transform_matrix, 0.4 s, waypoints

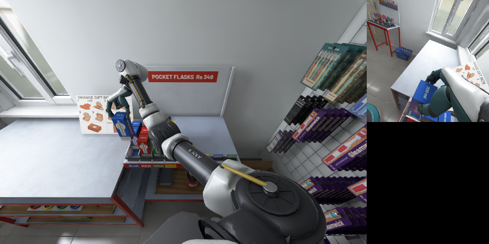R 611 -122 313, -26 22 -94, 65 76 0, 51, tips 16 11 125, 24 77 125, 7 76 125, -10 43 56, -22 42 51. Base. Head -40 40. Camera 61 -57 674, 58 -49 -65, -64 -77 0
matrix: -0.712 0.652 -0.261 0.611 0.613 0.759 0.220 -0.122 0.342 -0.004 -0.940 0.313; gripper: 0.051; thumb: 0.016 0.011 0.125; index: 0.024 0.077 0.125; middle: 0.007 0.076 0.125; ring: -0.010 0.043 0.056; little: -0.022 0.042 0.051
base: 0.000 0.000 0.000
head: -0.697 0.701

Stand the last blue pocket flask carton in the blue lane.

matrix: -0.720 0.641 -0.266 0.610 0.603 0.767 0.218 -0.121 0.344 -0.003 -0.939 0.209; gripper: 0.036; thumb: 0.017 0.023 0.124; index: 0.023 0.072 0.125; middle: 0.006 0.071 0.125; ring: -0.010 0.043 0.055; little: -0.021 0.041 0.051
head: -0.695 0.701
